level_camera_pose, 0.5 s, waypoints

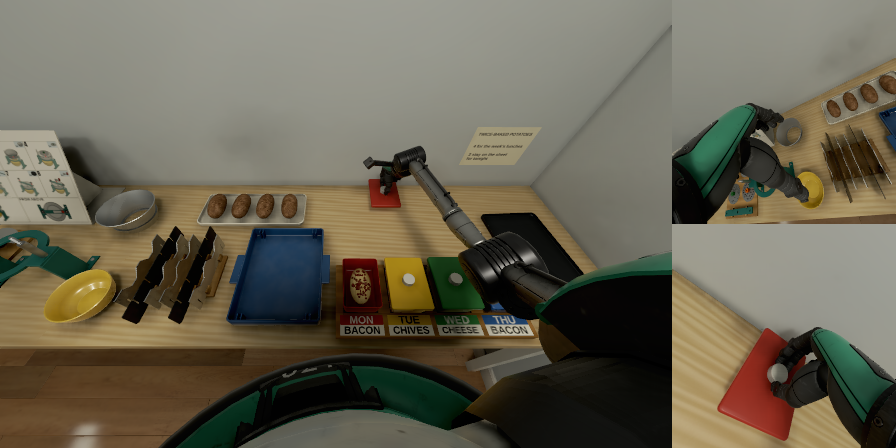R 178 536 606, 0 100 1, 0 -1 100, 21, tips 15 28 124, 23 65 125, 6 62 125, -10 41 58, -21 39 53. L -483 124 271, 0 100 -1, 21 -1 -98, 96, tips 15 12 123, 21 -106 124, 4 -106 125, -13 -107 122, -28 -104 102. Base. Head -12 50. Camera 608, 0 77 63, 100 0 0
R544634401500600501500499600021t500500500i500500500m500500500r500500500l500500500 L379531318500600499521499402096t500500500i500500500m500500500r500500500l500500500 B500500500 E500500

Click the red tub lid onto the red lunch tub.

R537625376500600500500500600006t502522493i498489497m500489495r500501498l500502498
